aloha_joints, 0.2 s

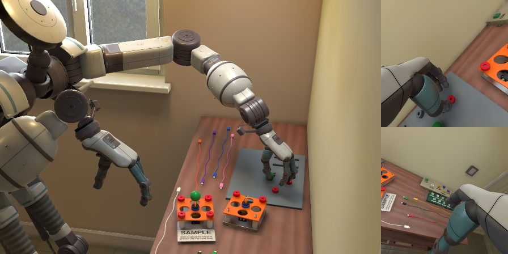R joints 83 65 -30 126 -113 98 -135, 618 -331 319, 0 0 -100, 100 0 0, 119, tips 21 -14 152, 30 130 154, 6 130 155. L joints 121 48 -111 86 73 -42 39, 883 280 73, 0 -1 -100, -98 18 0, 34, tips 21 -31 153, 34 -85 155, 9 -85 154. Torso joints 465. Base. Camera 1216 -1279 1059, -35 82 -45, 92 40 1
[2.112, 0.838, -1.943, 1.497, 1.270, -0.731, 0.680, 0.29, 0.021, -0.031, 0.153, 0.034, -0.085, 0.155, 0.009, -0.085, 0.154, 1.443, 1.141, -0.519, 2.196, -1.965, 1.711, -2.356, 1.00, 0.021, -0.014, 0.152, 0.030, 0.130, 0.154, 0.006, 0.130, 0.155, 0.465, 0.000, 0.000, 0.000]

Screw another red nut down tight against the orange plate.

[2.099, 0.837, -1.944, 1.493, 1.246, -0.727, 0.702, 0.29, 0.021, -0.031, 0.153, 0.034, -0.086, 0.155, 0.009, -0.085, 0.154, 1.443, 1.141, -0.519, 2.197, -1.965, 1.711, -2.356, 1.00, 0.021, -0.014, 0.152, 0.030, 0.130, 0.154, 0.006, 0.130, 0.155, 0.465, 0.000, 0.000, 0.000]
